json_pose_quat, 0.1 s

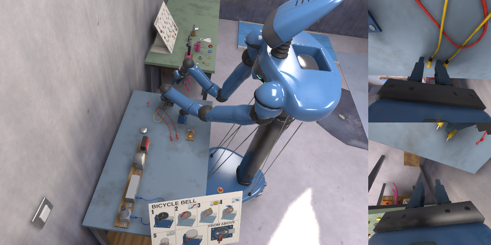R 517 -358 105, 36 -18 -92, 84 50 23, 29. L 538 -226 18, -12 -36 -93, 95 -31 0, 29. Base. Camera 455 987 1281, -2 -64 -77, -100 -6 7
{"right": {"position": [0.517, -0.358, 0.105], "rotation": [0.204, 0.501, 0.841, 0.017], "gripper": 0.029}, "left": {"position": [0.538, -0.226, 0.018], "rotation": [0.114, 0.793, 0.578, -0.156], "gripper": 0.029}, "base": [0.000, 0.000, 0.000]}

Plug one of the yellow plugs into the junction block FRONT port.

{"left": {"position": [0.538, -0.226, 0.016]}}
